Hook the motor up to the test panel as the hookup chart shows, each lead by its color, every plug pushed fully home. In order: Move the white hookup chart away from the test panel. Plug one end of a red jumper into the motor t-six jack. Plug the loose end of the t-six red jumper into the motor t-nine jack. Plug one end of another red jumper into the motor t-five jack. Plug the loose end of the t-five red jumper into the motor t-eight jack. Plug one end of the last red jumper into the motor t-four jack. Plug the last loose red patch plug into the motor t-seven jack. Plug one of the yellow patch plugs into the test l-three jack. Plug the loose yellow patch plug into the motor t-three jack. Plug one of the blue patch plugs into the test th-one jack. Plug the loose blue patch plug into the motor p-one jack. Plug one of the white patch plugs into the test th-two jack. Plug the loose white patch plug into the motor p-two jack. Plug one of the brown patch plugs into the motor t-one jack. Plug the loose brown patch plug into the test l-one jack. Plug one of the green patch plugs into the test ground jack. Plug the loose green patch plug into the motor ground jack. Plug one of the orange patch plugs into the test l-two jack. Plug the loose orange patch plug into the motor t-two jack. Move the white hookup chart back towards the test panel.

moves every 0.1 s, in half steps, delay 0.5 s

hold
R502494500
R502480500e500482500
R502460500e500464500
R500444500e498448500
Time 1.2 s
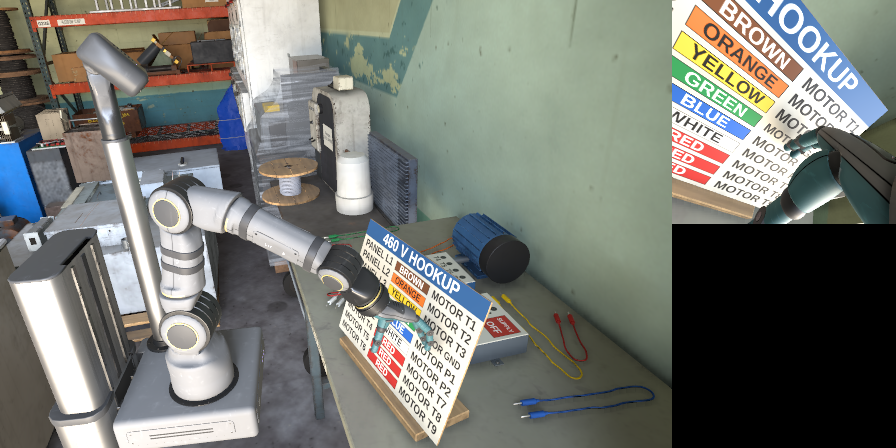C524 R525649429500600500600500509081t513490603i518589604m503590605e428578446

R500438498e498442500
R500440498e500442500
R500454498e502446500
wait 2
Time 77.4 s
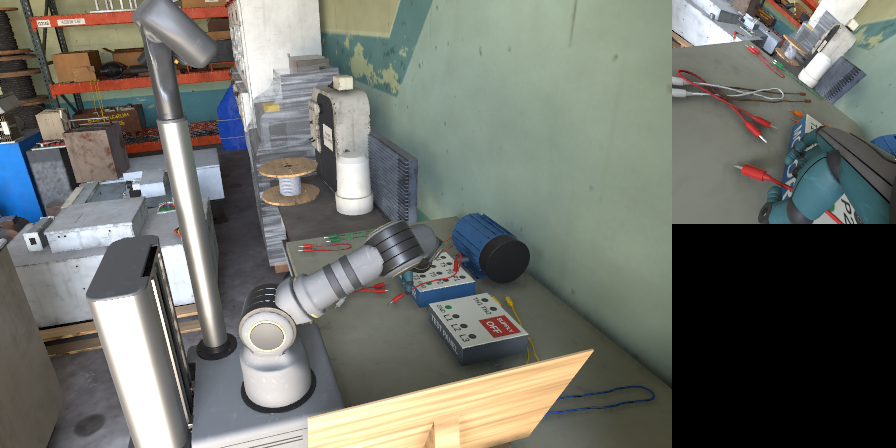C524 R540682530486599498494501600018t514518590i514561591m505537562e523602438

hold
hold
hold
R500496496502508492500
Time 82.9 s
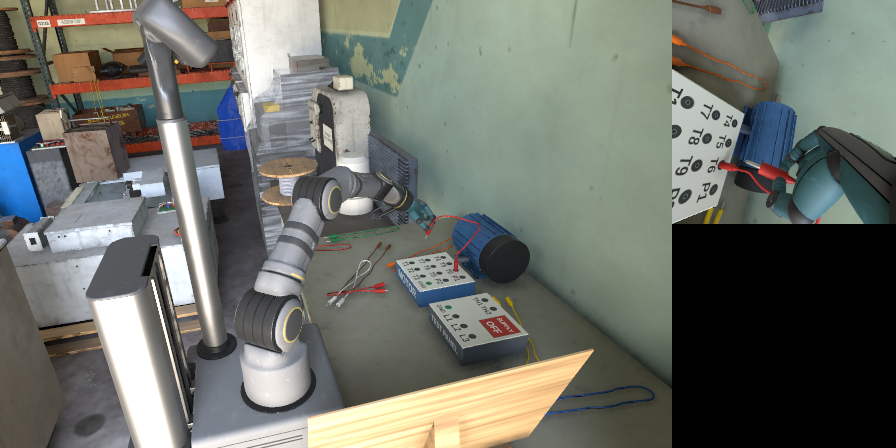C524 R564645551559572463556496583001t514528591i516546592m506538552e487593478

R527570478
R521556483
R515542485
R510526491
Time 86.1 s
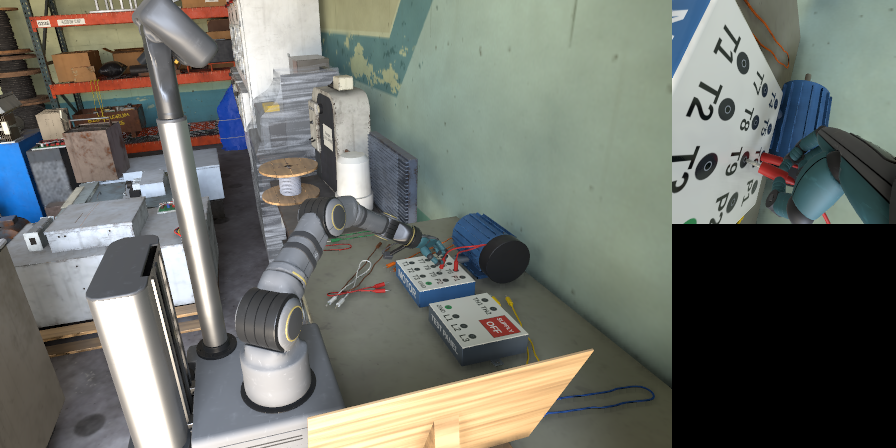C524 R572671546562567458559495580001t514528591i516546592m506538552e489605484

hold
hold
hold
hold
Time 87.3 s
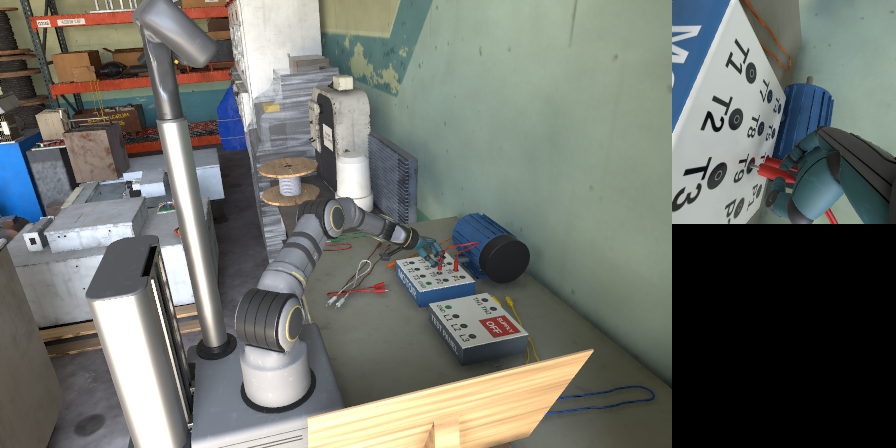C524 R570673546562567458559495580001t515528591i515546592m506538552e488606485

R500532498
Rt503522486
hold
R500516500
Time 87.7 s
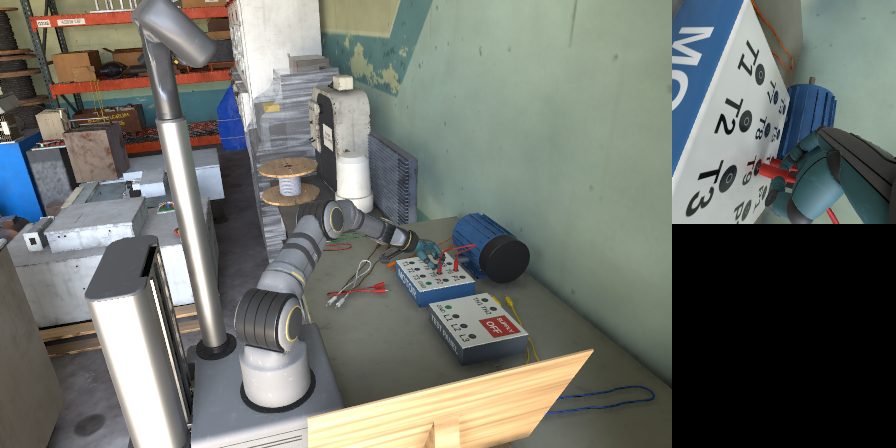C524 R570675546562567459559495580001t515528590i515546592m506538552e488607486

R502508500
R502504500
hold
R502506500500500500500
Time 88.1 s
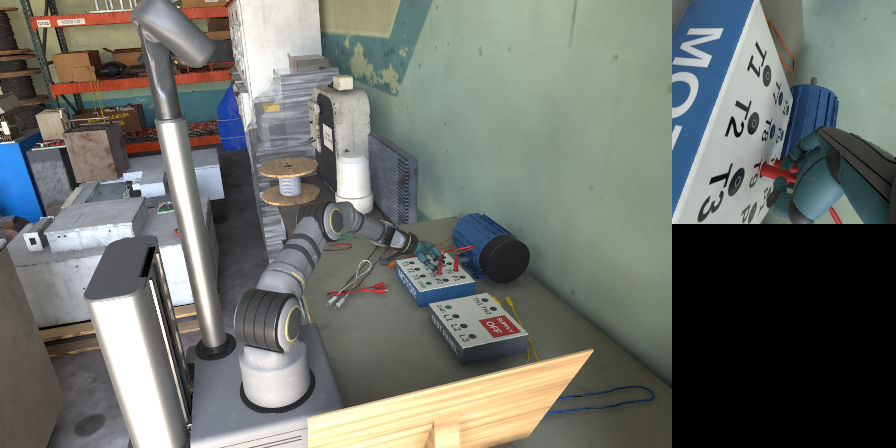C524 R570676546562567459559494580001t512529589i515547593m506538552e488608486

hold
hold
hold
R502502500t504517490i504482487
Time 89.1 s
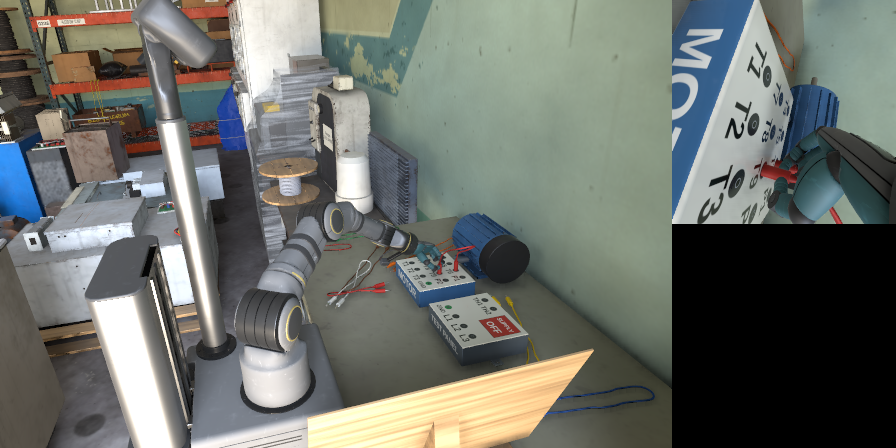C524 R570676547562567459560494580001t512528590i515547593m506538552e488608486

R490492505t500489500i498514498m500499505
R481478511t500486501i498516498m500498506
R471460518t500485505i498517501m500499506
R463442524t501485510i499516508m500500505
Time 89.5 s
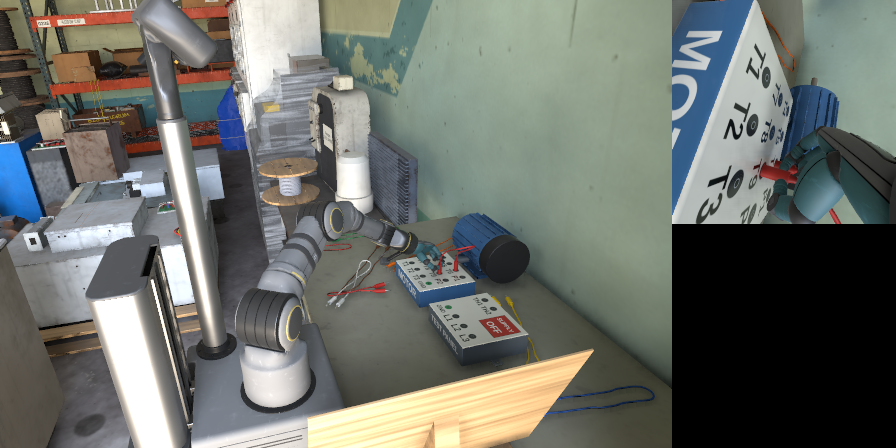C524 R570676547562567459559495580005t512526590i515550593m506538552e488607486

R458430528t501485513i500512513
R454424529t501490509m500500502
R451422527t500496504i500504505
R451422515500502502500t500499500m500500501
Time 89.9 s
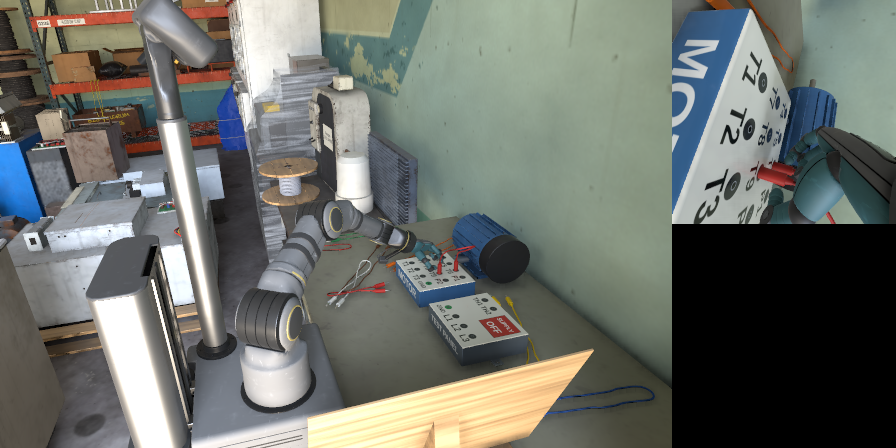C524 R568674548562567459560495580026t512512591i513566591m506536558e487606486

R450424501502504504500
R451432479506514508500t500499500
R456442458511526513500
R463458448517540521500
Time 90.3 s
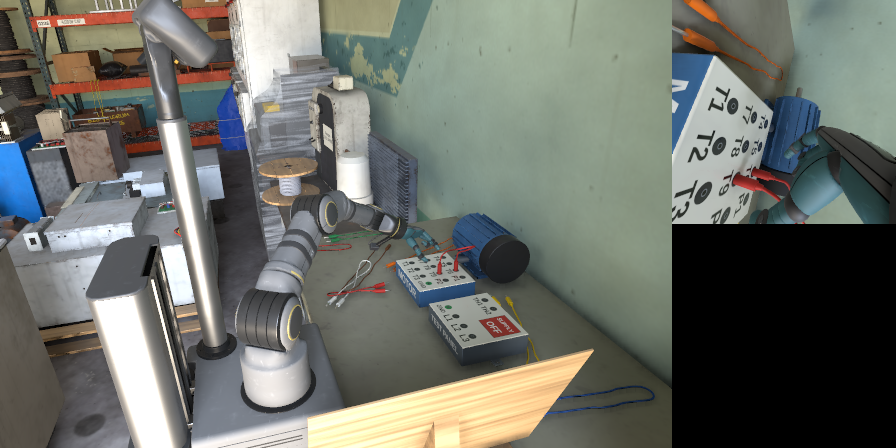C524 R561663553562567459559495580047t513498604i513579604m506536562e484602485

R471472444526554527500
R477482447534562530500
R481486449538568530500
R485488453542570528500
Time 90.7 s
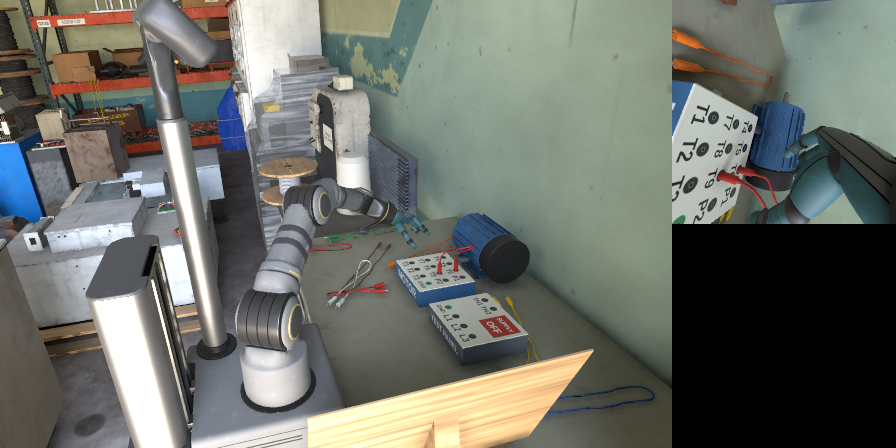C524 R553653551558570457564494577048t513498604i512580604m506536562e481594482

R487488453543572524500
R485490455547572519500
R485492453549572515500
R483492453551572509500
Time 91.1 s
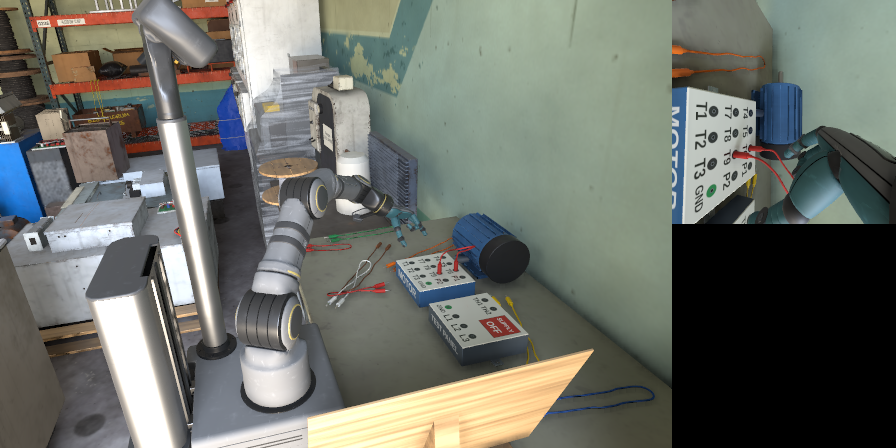C524 R548649544534583456584494555048t513498604i512580604m506536562e481590478

R483492453550572505500
R481492453550572499500
R481492453550574495500
R479492453550572491500
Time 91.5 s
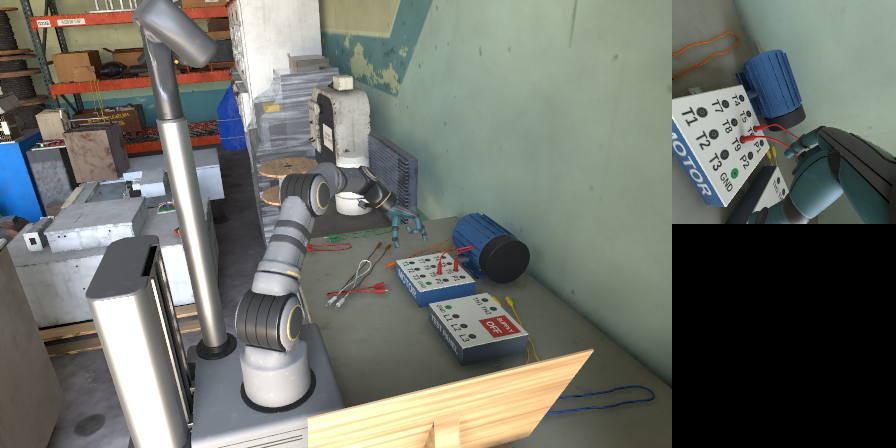C524 R545648537510595469598496519048t513498604i512580604m506536562e482586475

R477494453547574487500
R477494453545572481500
R475494453543574476500
R475494453540574472500
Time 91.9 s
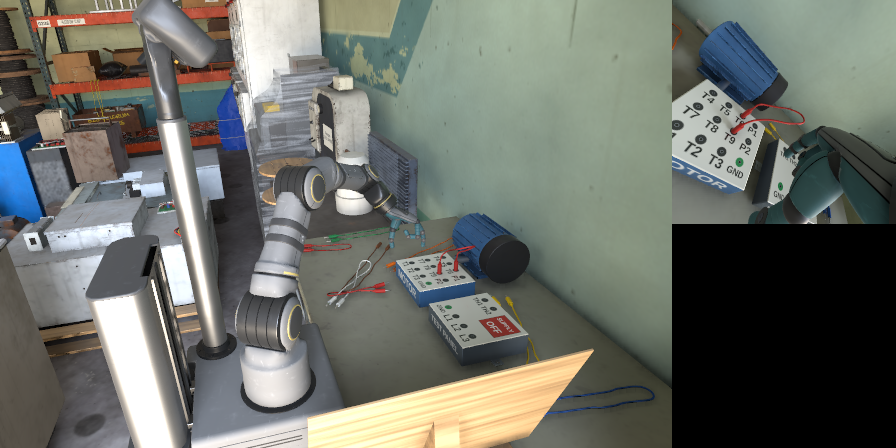C524 R542648531502600493598497481048t513498604i512580604m506536562e479581470

R473496453538574468500
R471494450536572466500
R467492446532568464500
R465486440524558467500
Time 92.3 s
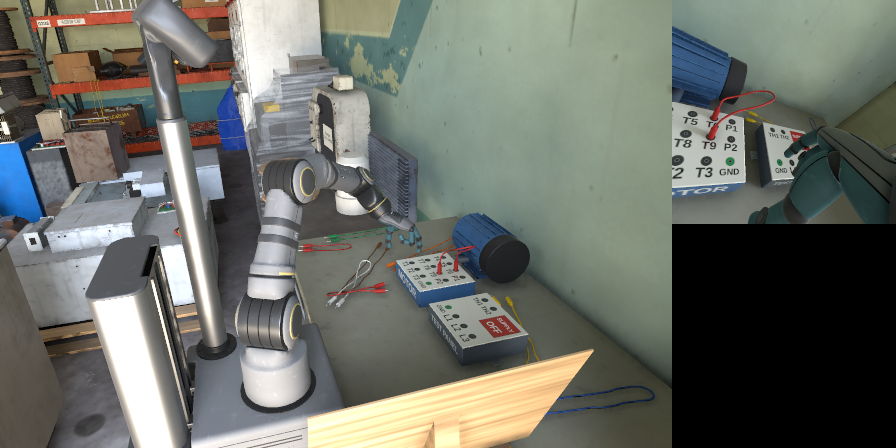C524 R539647525512598515584498445048t513498604i512580604m506536562e474576465

R464480436517546473500
R471474444511532481500
R477474453505520490500
R486480469502510494500
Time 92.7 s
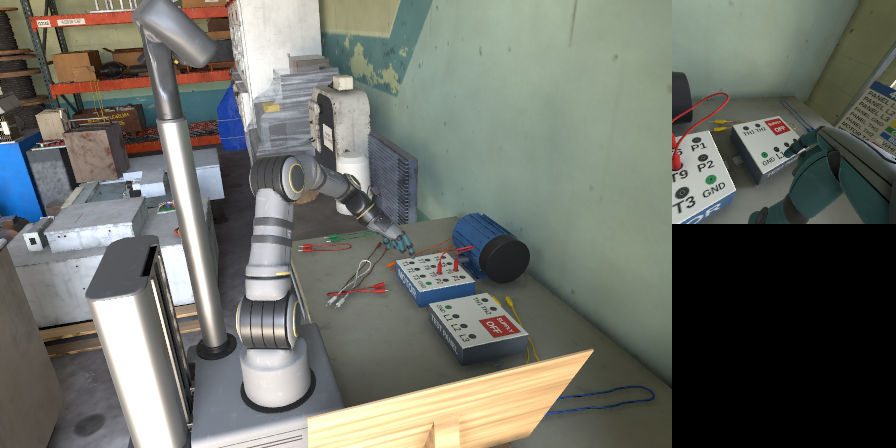C524 R535646519536590525557499418048t513498604i512580604m506536562e469574462

hold
hold
hold
hold
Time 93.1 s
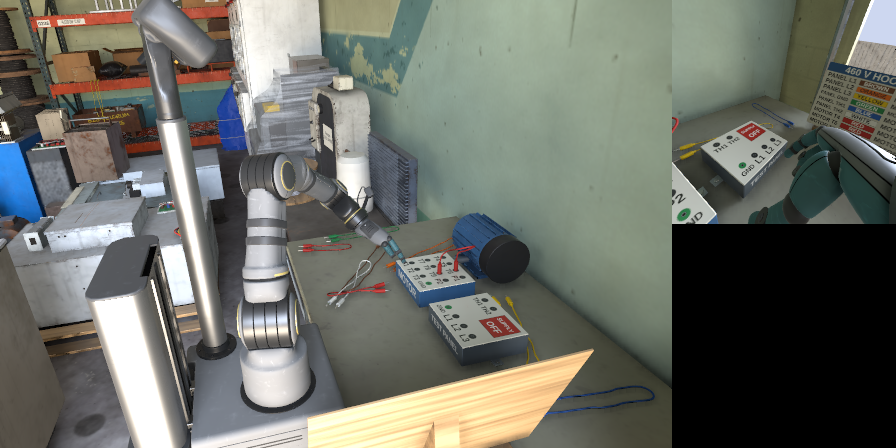C524 R531642510552582523540501408048t513498604i512580604m506536562e466571458

B500501500
B500508500
B501520500
B501535500
R500502506 B501548500
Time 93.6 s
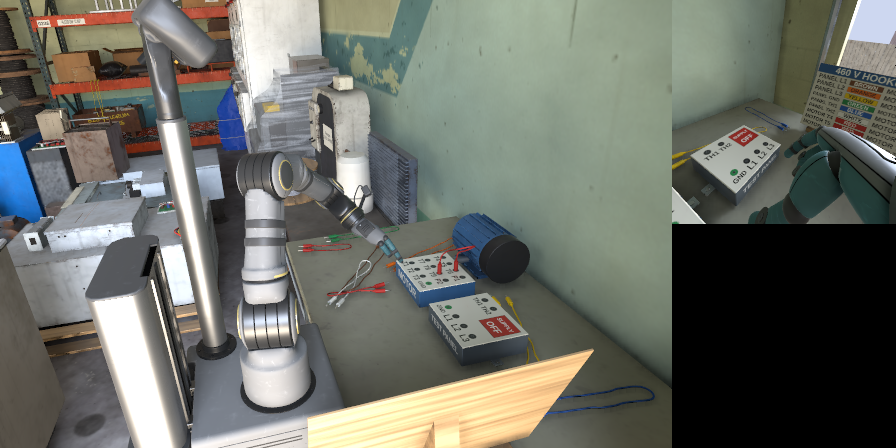C524 R530641508553582522538500407048t513498604i512580604m506536562e466570456

B502558499
B502563499
B502563500
B502560500
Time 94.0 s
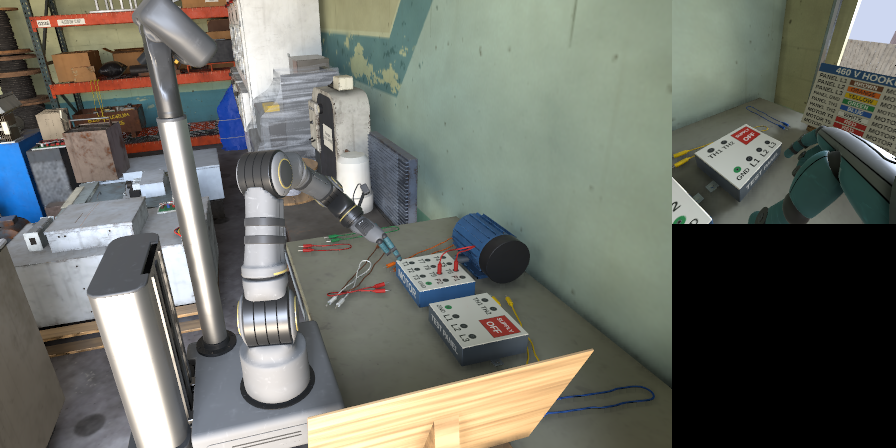C524 R528641515553582522538500407048t513498604i512580604m506536562e465570463

B502553500
B501543499
B500529499
B500514500
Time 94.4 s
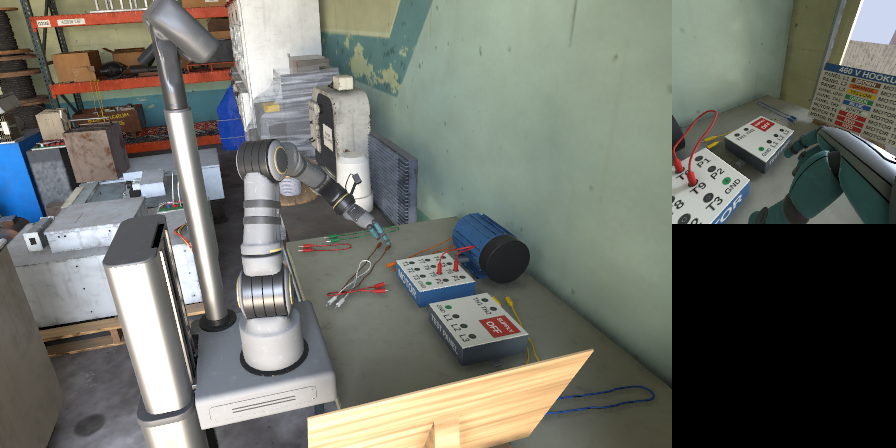C524 R523641539553582521538500407048t513498604i512580604m506536562e460570487

hold
hold
hold
hold
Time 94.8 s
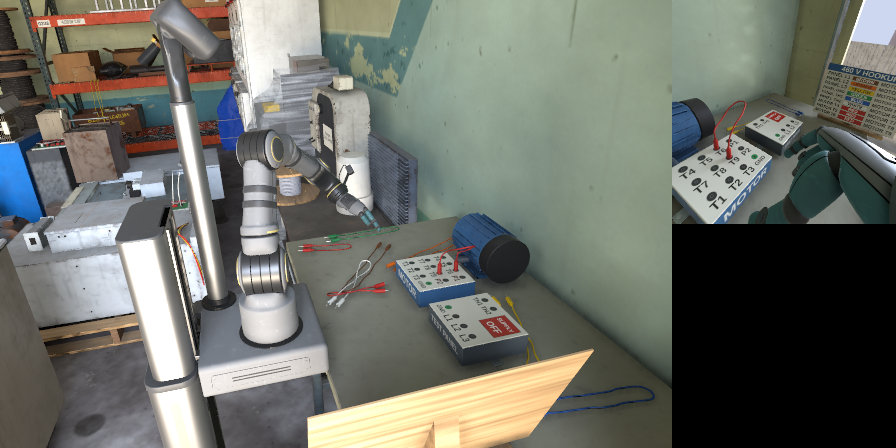C524 R520641557553582521538500407048t513498604i512580604m506536562e456570505

hold
hold
hold
hold
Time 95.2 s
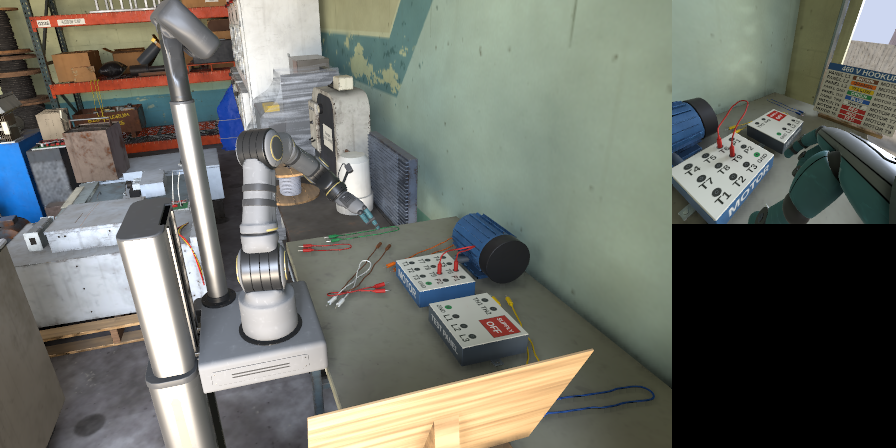C524 R520641557553582522538500407048t513498604i512580604m506536562e456570506

Re514498495
hold
Re526498493
R498506502502498504500
R489514511505494510500
R475532525509488524500
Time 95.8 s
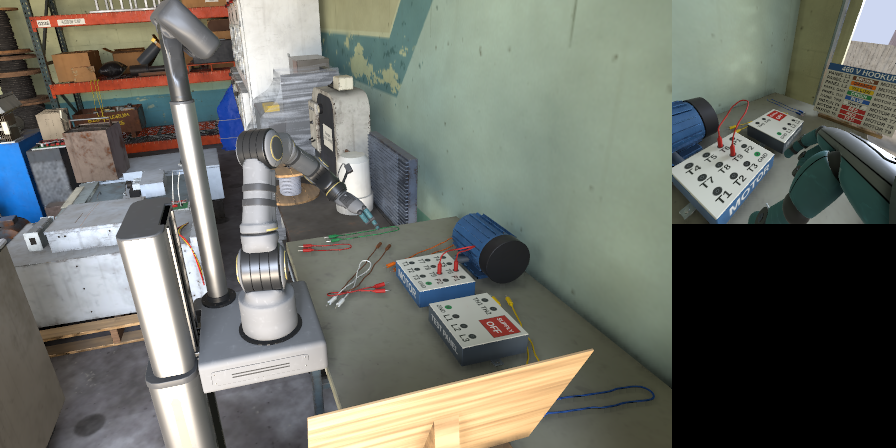C524 R520641558553582522538500407048t513498604i512580604m506536562e456570506

R458552540514480537500
R439570560519470549500
R424582576525462559500
R413580591533456560500
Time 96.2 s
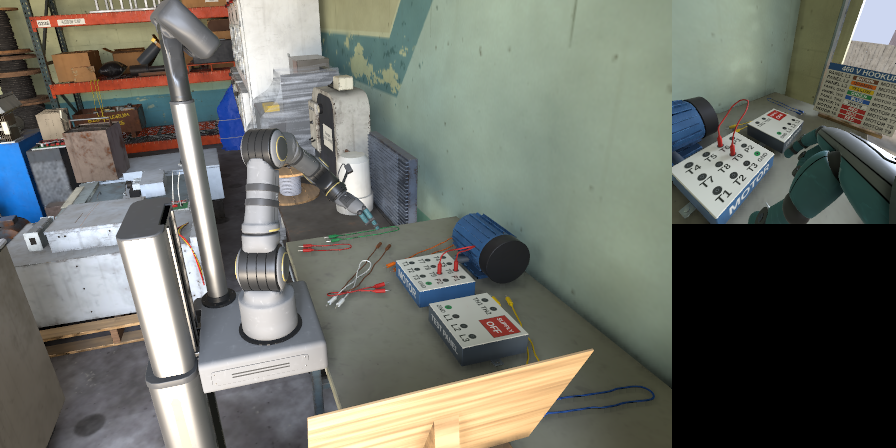C524 R519642558552582522538501408048t513498604i512580604m506536562e459570505

R410572603541452560500
R412554609549454553500
R418538613555456547500
R430522610556462537500
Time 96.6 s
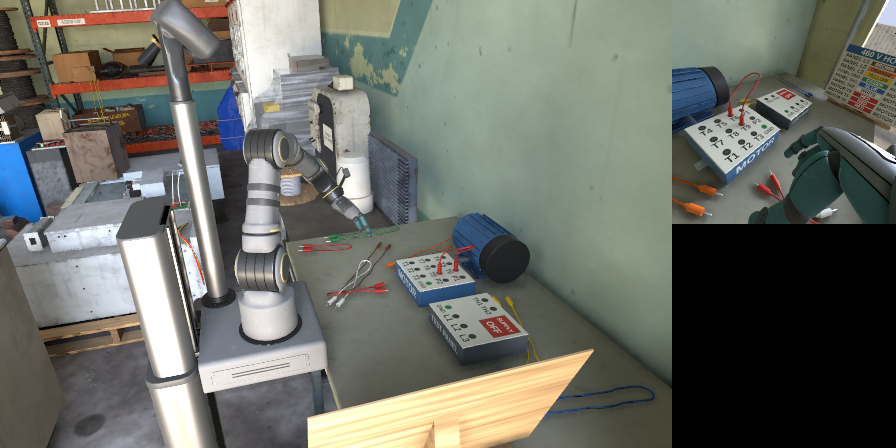C524 R511651566530589534548517414048t513498604i512580604m506536562e460570505

R442508607558466527500
R459494598557474519500
R473486590555482511500
R489478581552488505500
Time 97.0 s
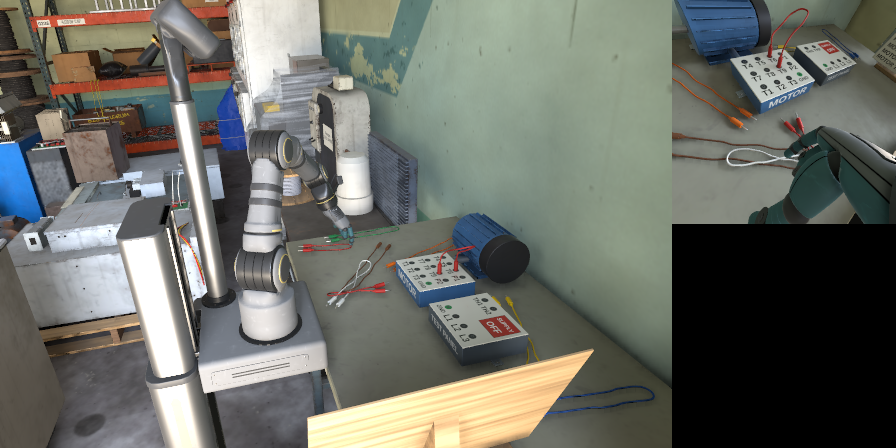C524 R496661583494582556556549434048t513498604i512580604m506536562e463571507

R502474572550494497500
R520472563548502491500
R533468556545510485500
R552472541541518478500
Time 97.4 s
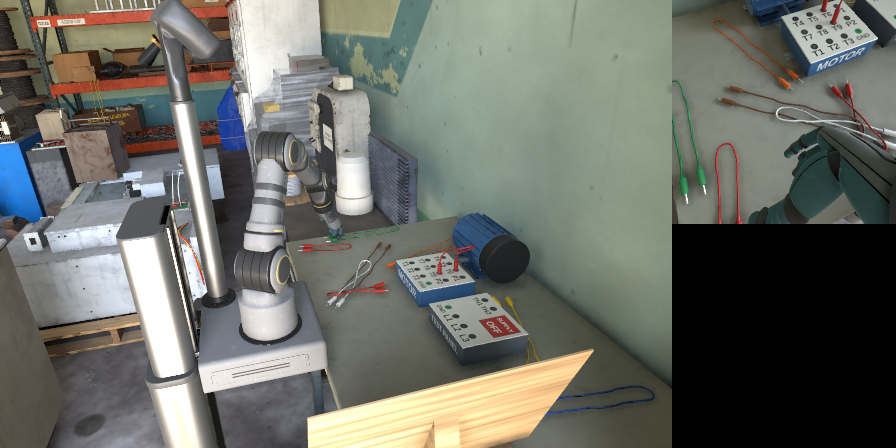C524 R488661599475562575557572460048t513498604i512580604m506536562e466573509

R570476528536526470500
R585480509528536464500
R599484486520544457500
R608484464507552454500
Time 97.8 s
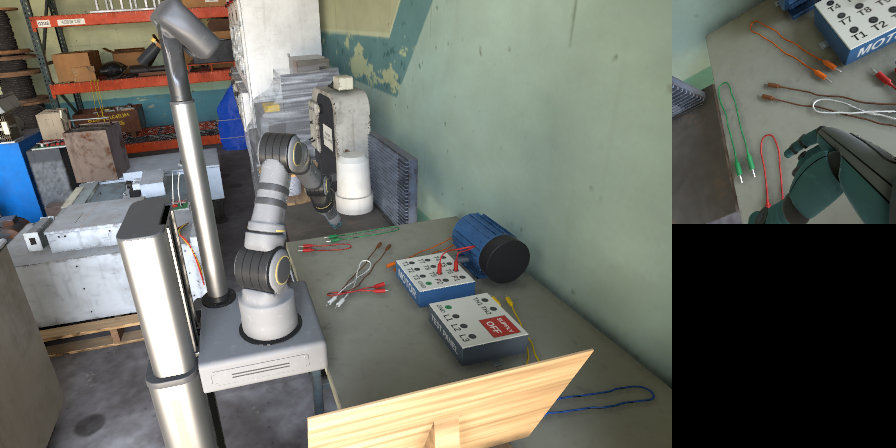C524 R489657611476542587560577479048t513498604i512580604m506536562e466574511

R607490442495556452500
R598496424482558457500
R581510407470556464500
R566522396458556474500e429574528
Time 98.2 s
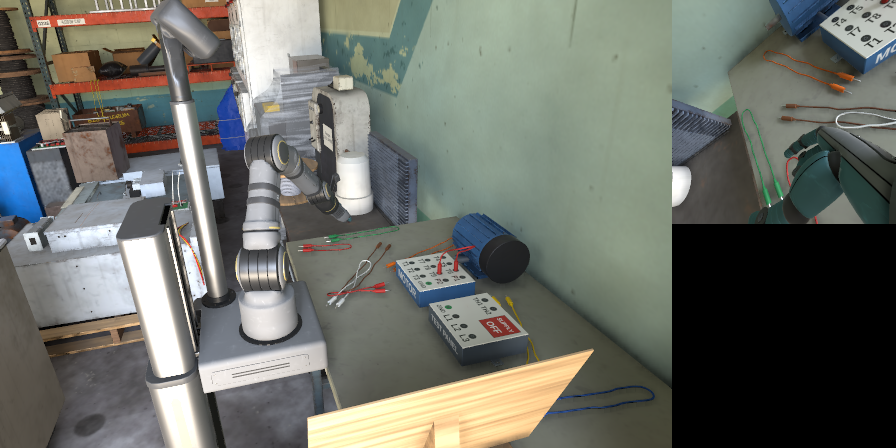C524 R501656613496531595568570480048t513498604i512580604m506536562e453577518

R550534385451554483500e459550518
R535542378445552491500e483532513
R519546371440550499500e491522511
R503546370436546508500e495520510
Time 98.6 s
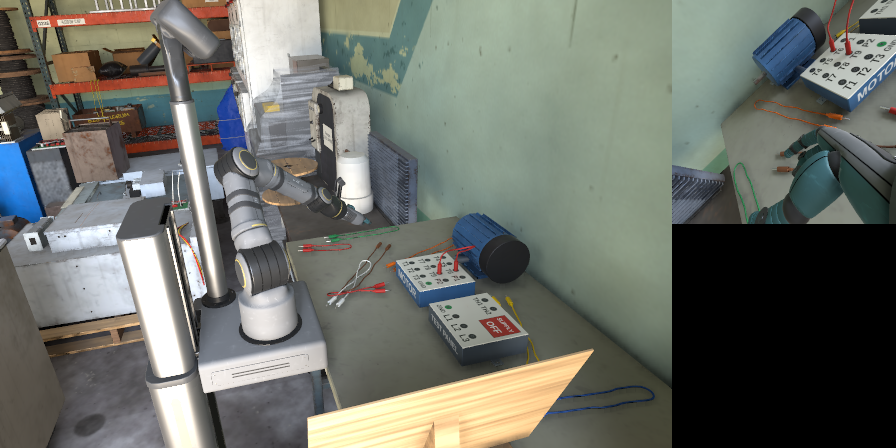C524 R517656603529535589573552456048t513498604i512580604m506536562e433590526

R487548371433544516500
R477550377437540522500
R474556393445534523500
R475560415455526521500
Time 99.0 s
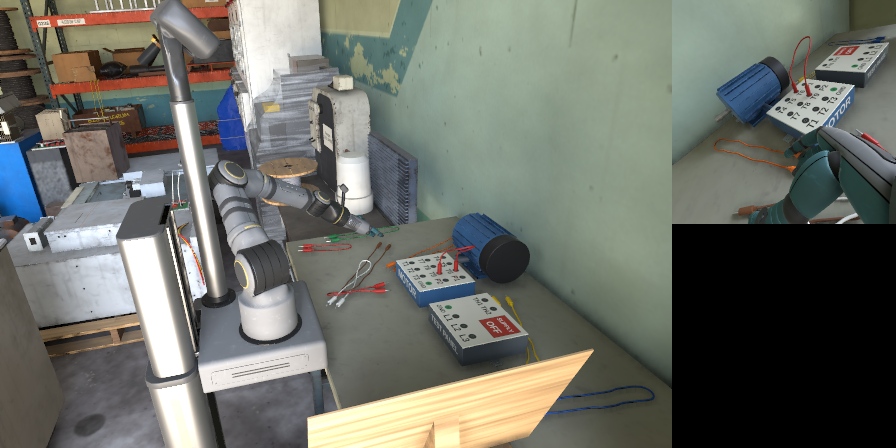C524 R524663586552553567561532427048t513498604i512580604m506536562e428596528

R483562443469518516500
R490558465
R495548482
R499536490496504502500
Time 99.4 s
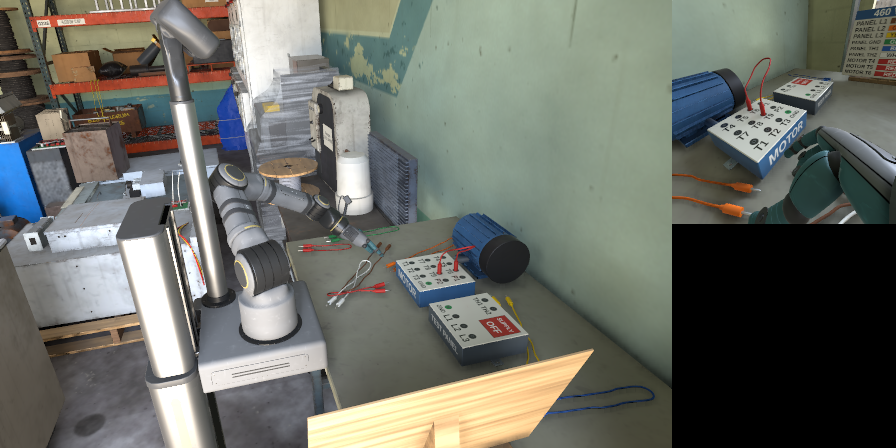C524 R521671567557574535542510410048t513498604i512580604m506536562e429598530

hold
hold
hold
hold
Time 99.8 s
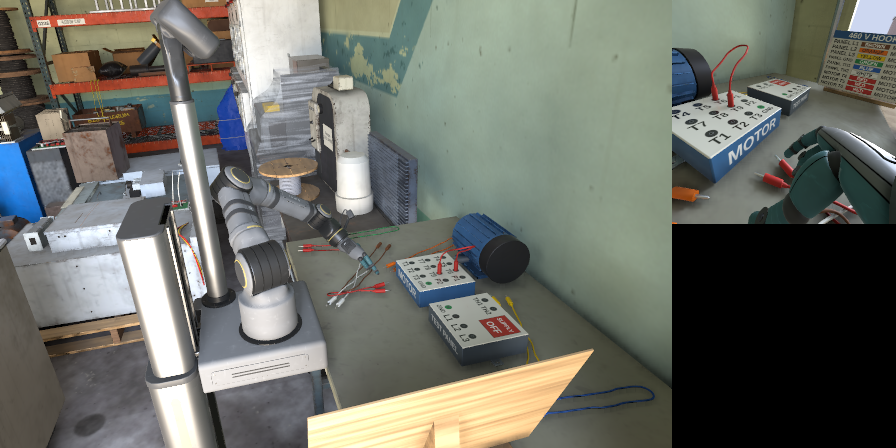C524 R519679559554581521535501406048t513498604i512580604m506536562e430600532

R504510498500496502500
R504520500500492500500
R506532498500490500500
R506538498500490500500
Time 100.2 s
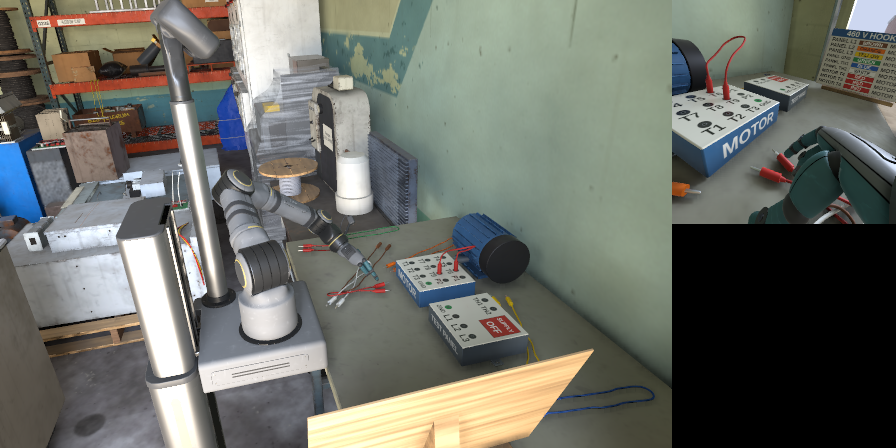C524 R519683559554582519534500406048t513498604i512580604m506536562e431603534

R506536498
R504530496
R507520488
R511510475
R516504465
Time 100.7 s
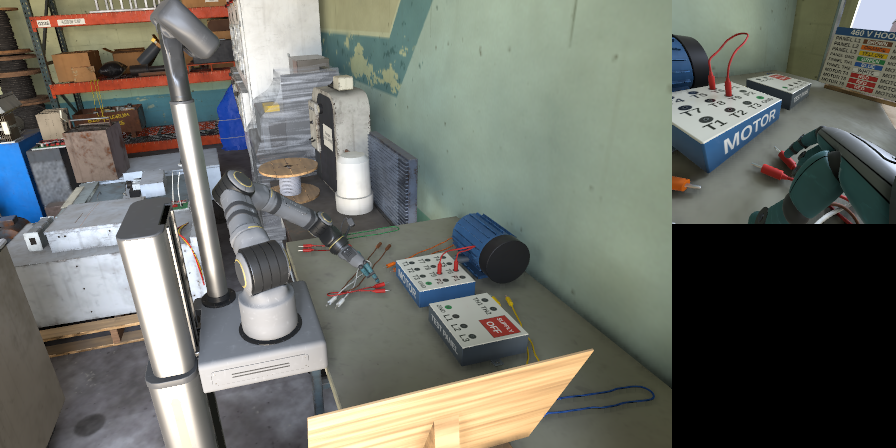C524 R519686559553582521537500407048t513498604i512580604m506536562e431605534

R518500461
R514498471
R509498481
hold
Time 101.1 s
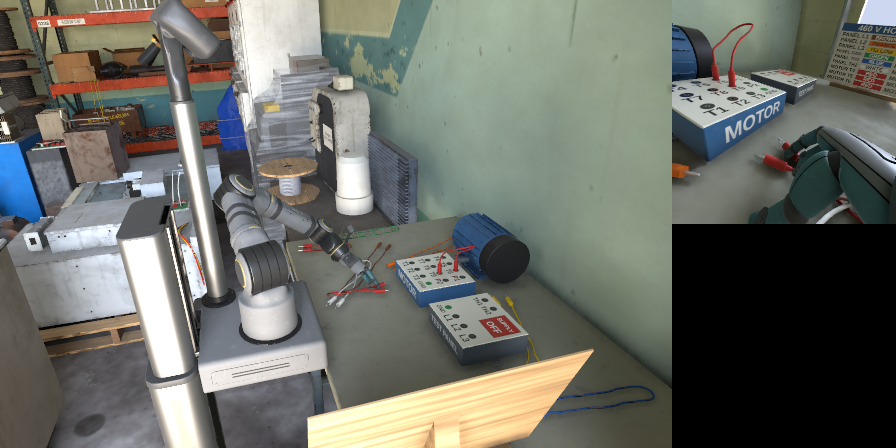C524 R520691558553582522539500408048t513498604i512580604m506536562e431607535

hold
R502500498
hold
hold
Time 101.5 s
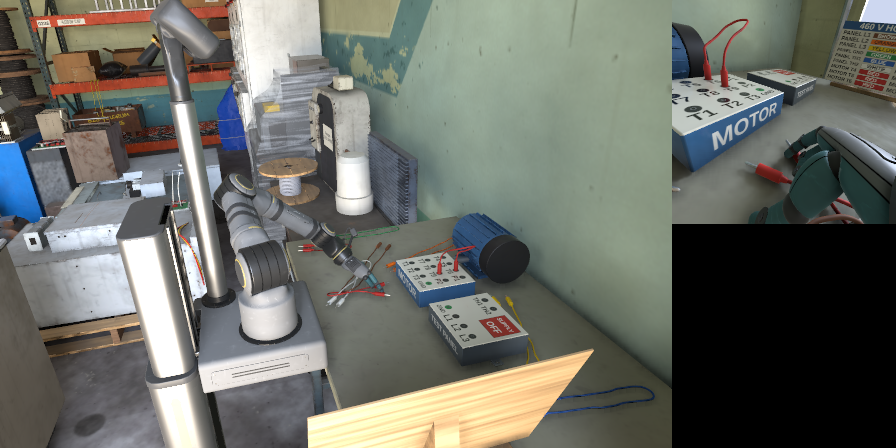C524 R522691553553582522539500408048t513498604i512580604m506536562e431606535

hold
R502500500
hold
hold
hold
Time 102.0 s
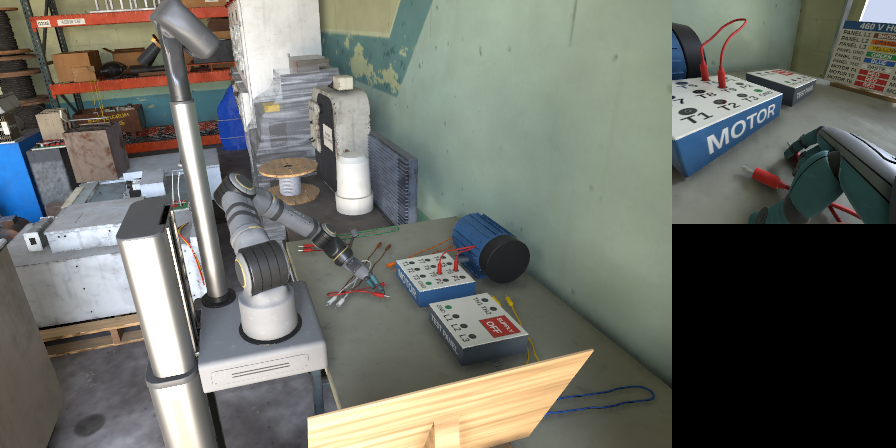C524 R522691553553582522539500408048t513498604i512580604m506536562e431606535

Rt500502498i500498497
R502500500t500506494i500492490
Rt500512487i500489487
Rt500511488i501490490
Rt500510492i501490495
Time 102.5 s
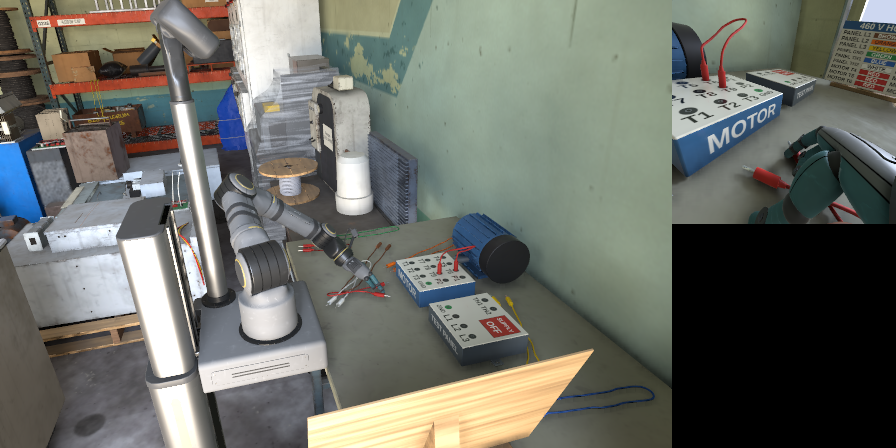C524 R522691553553582522539500408048t513498604i512580604m506536562e431606535

R502500498t500509497i501490499
Rt501505499i501495500
Rt501504500i501495500
hold
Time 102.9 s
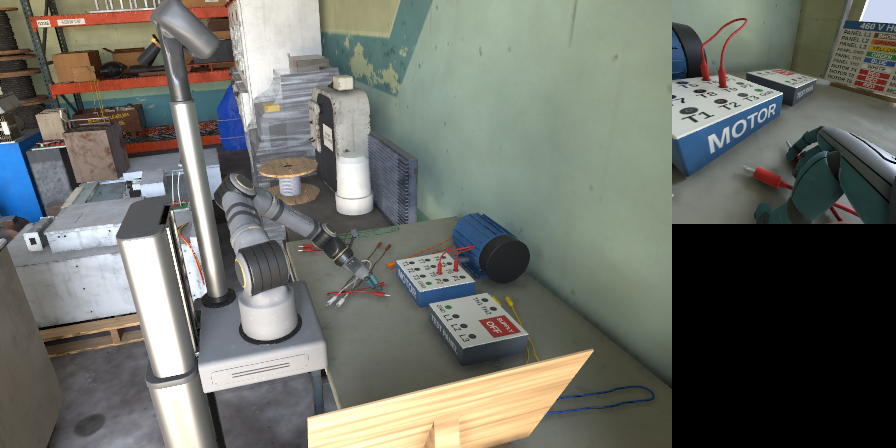C524 R522691553553582522539500408031t513509594i513569592m506536562e431606535

Rt500501500
Rt500502500
Rt500502500
Rt500501500i500498500
